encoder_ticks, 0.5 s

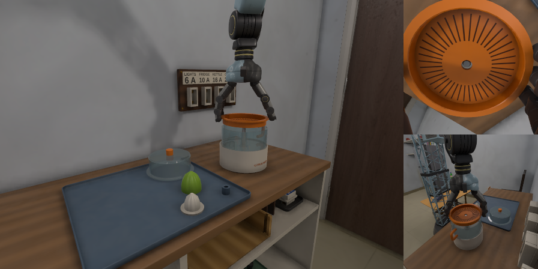R joints 45 74 8 77 -15 32 -65, 637 -486 981, -2 1 -100, 82 58 -1, 152, tips 0 -96 174, 30 78 179, 0 82 178, -30 77 178. Torso joints 892. Camera 192 85 1100, 73 -63 -25, -66 -75 -1
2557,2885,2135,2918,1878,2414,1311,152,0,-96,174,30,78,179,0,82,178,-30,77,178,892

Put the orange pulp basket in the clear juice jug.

2556,2901,2133,2907,1876,2408,1311,140,0,-86,178,30,75,179,0,74,180,-30,72,180,892
